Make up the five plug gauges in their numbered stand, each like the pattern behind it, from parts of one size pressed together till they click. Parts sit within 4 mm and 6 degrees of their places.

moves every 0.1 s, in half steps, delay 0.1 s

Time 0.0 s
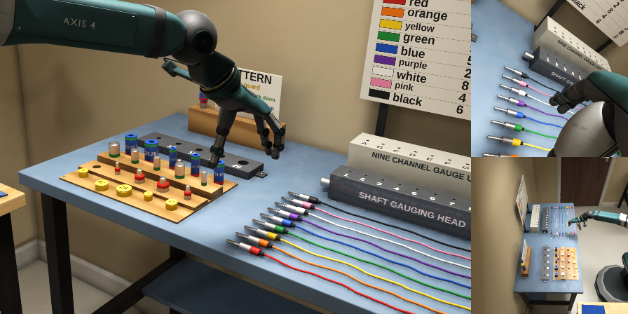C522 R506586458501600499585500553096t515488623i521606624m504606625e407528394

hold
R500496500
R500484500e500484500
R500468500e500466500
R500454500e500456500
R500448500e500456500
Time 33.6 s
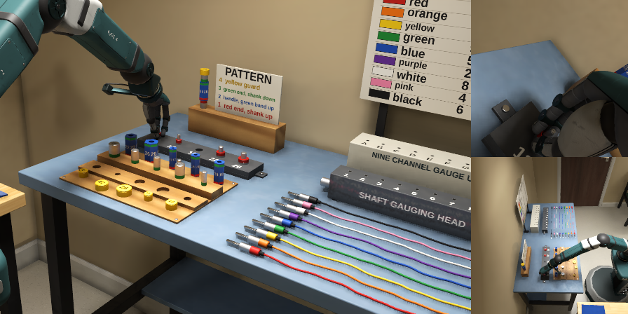C522 R454620573505600505531493595003t515538624i524555626m506557625e418529469

Rt500497500i500503500m500503500
Rt500495500i500505500m500505500
Rt500492501i500508500m500507500
Rt500491501
Rt500491501i500503500m500502500
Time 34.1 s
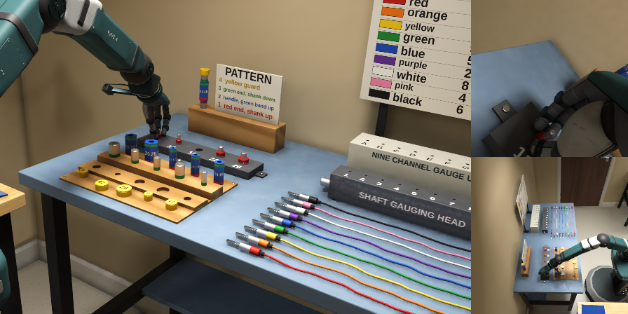C522 R454620573505600505531493595015t515533624i524563626m506564625e418529469

Rm500499500
Rt500494501
hold
R500500500
R500496500
R500478500t501498500
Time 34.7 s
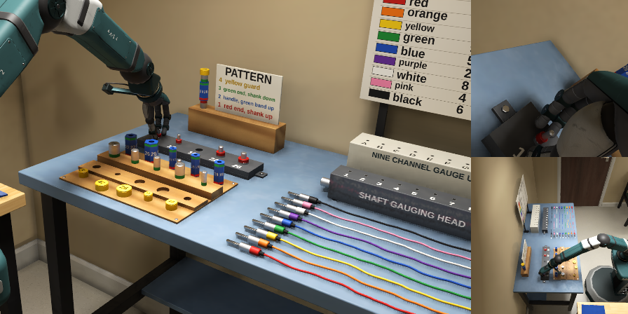C522 R454620573505600505531493595021t515527625i524563626m506563625e418529468

R502454496t500502500
R505430485500502500500t500504500
R511418467500504500500t500504500
R522434436500508500500
R531460410500512503500
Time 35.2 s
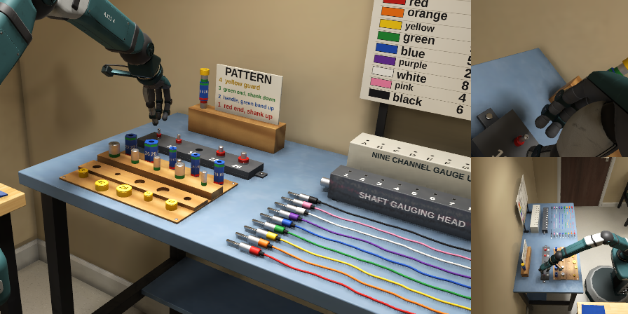C522 R456604568506600506533493594019t515529625i524563626m506563625e416518459

R536478398500514503500
R539490395498516501500
R539506395498516501500
R537524402498516501500
R527554433498512501500
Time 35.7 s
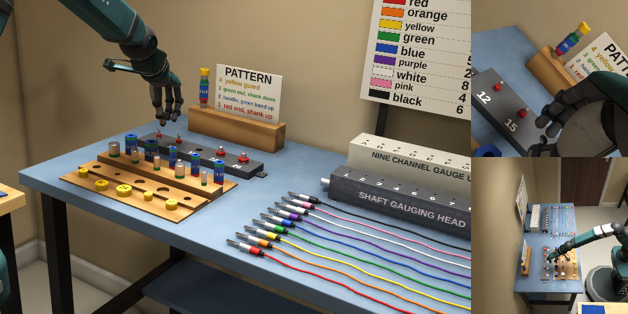C522 R465602541505600505546493588018t515530625i524563626m506563625e416506443

R515576466498506501500
R509570489
R505550496
R502526496
R502508499
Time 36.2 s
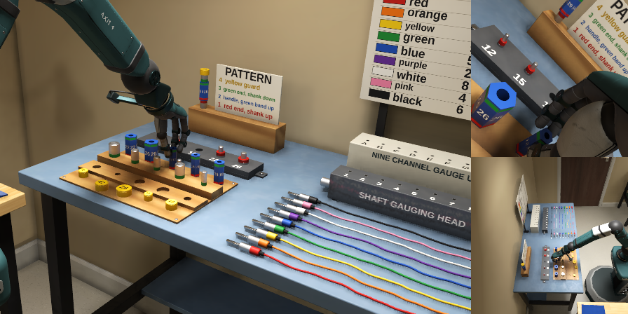C522 R468617534504600505550494586018t515530625i524563626m506563625e419510447

hold
hold
Rt500506500i500494500m500495500
hold
Rt500506500i500494500m500495500
Rt500502499i499498499m500499500
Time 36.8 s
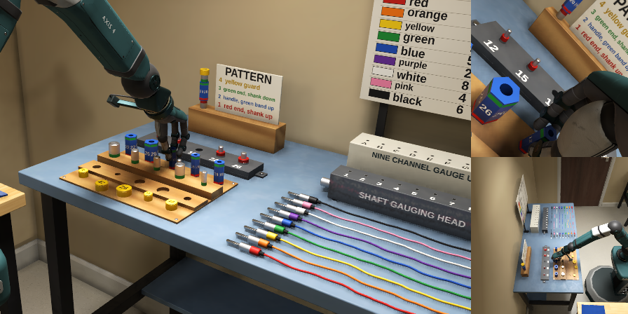C522 R468617534505600505550494586011t515533625i525560626m506560626e419510447

Rt501510496i498495498m500496498
Rt502518493i498492496m499493496
R500498500t502524491i498489496m499490495
R500480500t502522492i498489496
R498462504
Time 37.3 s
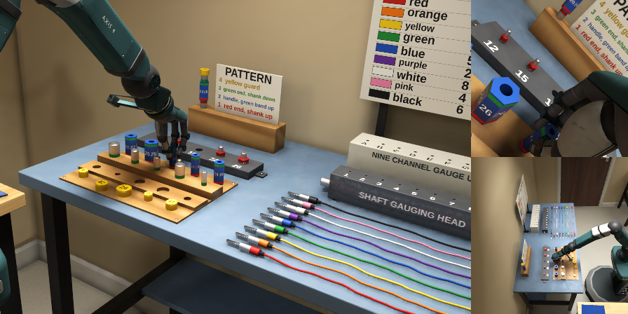C522 R468617534504600504550494586007t515536624i524559625m506558625e419510447

R489450530500496500500t502519493i497488496
R480448559498492501500
R472460582498490501500
R467472594501488502500
R465478598503488500500
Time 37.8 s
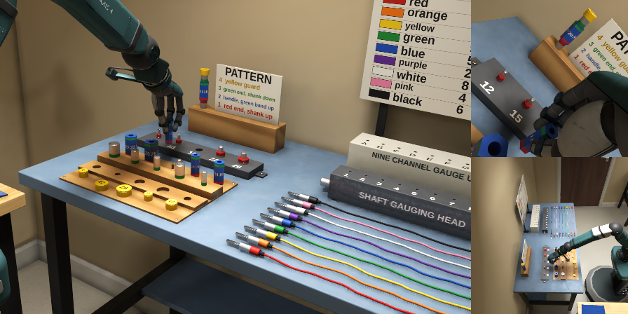C522 R463604550503600504543495590007t516537624i524559626m505558625e417512451

R465482598502488499500
R467490591500490500500
R470500579501492502500
R479514552503494500500
R489522528
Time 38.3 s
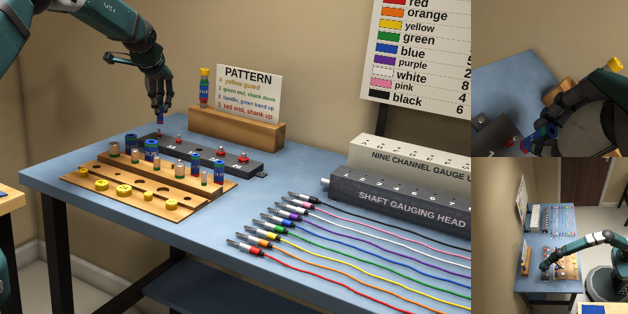C522 R455603571502600504536495593007t516537624i524559626m505558625e417521462

R496514511
R497504503
hold
hold
R502506499503500500500t501519492i498487495
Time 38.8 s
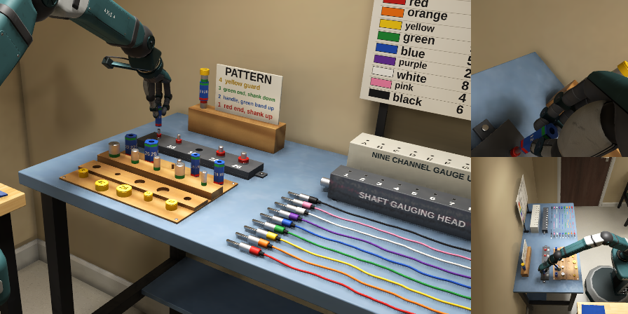C522 R454605573503600505535494593007t516537624i524559626m505558625e417524465

R503512497503502500500
R502514499
R500514500
R500518500t503520492i497489496
R502522499
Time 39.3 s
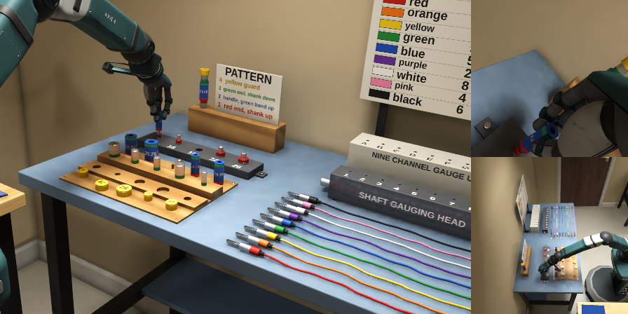C522 R455609573502600506536493593006t515537623i525558625m505558625e417525465

R502522499
R499518498
R499522498500500500500
R499526498
hold
